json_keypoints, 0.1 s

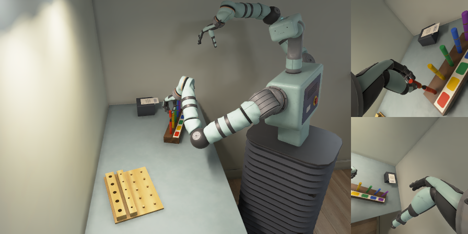R 490 21 496, 0 0 -100, 100 0 0, 81, tips 13 -10 103, 18 89 104, 3 90 105. L 551 257 180, 0 0 -100, -97 -23 0, 8, tips 12 -31 104, 20 -51 105, 5 -51 105. Base. Camera -313 1270 934, 55 -66 -51, -78 -63 -2
{"right": {"points": [489.7, 20.8, 615.8, 439.7, 20.8, 495.6, 540.3, 20.7, 495.9], "thumb": [12.6, -10.3, 103.3], "index": [17.8, 89.0, 104.3], "middle": [3.4, 89.6, 105.3]}, "left": {"points": [551.0, 256.7, 300.0, 537.5, 253.4, 180.1, 564.4, 259.8, 180.0], "thumb": [12.4, -30.6, 104.3], "index": [19.8, -50.5, 105.2], "middle": [4.9, -51.2, 104.9]}, "base": [0.0, 0.0, 0.000]}

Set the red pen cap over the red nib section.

{"right": {"points": [489.5, 20.9, 615.8, 439.5, 20.9, 495.7, 540.1, 20.9, 495.9]}, "left": {"points": [550.3, 257.0, 284.1, 540.5, 254.5, 164.1, 560.0, 259.1, 164.1], "thumb": [13.5, -37.8, 101.7], "index": [19.1, -47.9, 104.5], "middle": [4.8, -47.7, 103.5]}}
